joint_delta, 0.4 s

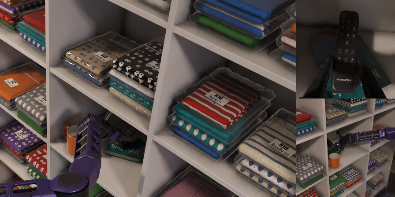R joints 43 86 78 88 46 -47 68, 769 -5 63, 79 1 -62, 0 -100 -1, 45. Torso joints 45. Camera -165 -727 1094, 67 46 -58, 64 -76 13

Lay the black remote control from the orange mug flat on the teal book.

R493508495487493507501498
